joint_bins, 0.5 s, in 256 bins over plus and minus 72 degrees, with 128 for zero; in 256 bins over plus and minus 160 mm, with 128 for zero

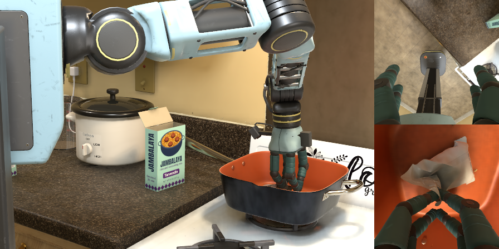R joints -10 101 -26 79 -76 57 -148, 339 -640 67, -3 -10 -99, 69 -73 5, 0, tips 19 -2 129, 19 7 133, -19 5 131, -19 -5 131. L joints 134 1 -104 74 -44 93 -22, 408 -59 407, 0 0 -100, 0 -100 0, 112, tips 19 66 131, 19 -66 131, -19 -66 131, -19 66 131. Torso joints 832. Camera -814 -165 496, 95 -20 -24, -20 -98 2

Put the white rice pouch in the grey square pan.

128 128 128 128 128 128 128 85 128 92 138 128 173 146 128 169 145 128 87 145 128 128 128 128 128 128 128 255 128 128 128 128 128 128 128 128 128 128 128 128 128
